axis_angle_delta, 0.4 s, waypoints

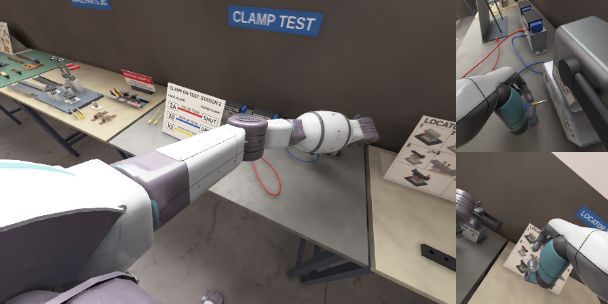R 662 -456 310, 30 0 -96, 96 0 30, 11, tips 24 36 134, 26 81 135, 9 55 93. L 806 -127 44, 29 -22 -93, 7 -97 25, 0, tips 25 -42 133, 28 -70 136, 9 -56 79. Base. Head 26 49. Camera 109 35 678, 59 29 -75, 44 -90 0

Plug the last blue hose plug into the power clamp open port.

right position: 0.0 0.0 0.0; thumb: 0.0 -0.1 0.0; index: 0.0 0.0 0.0; middle: 0.0 0.0 0.0
left position: 1.8 -0.1 0.1; rotation: -0.25 -0.97 -0.06 0.1; gripper: 0.0; thumb: 0.2 -1.1 -0.5; index: 0.2 1.1 -0.7; middle: 0.0 0.0 0.0
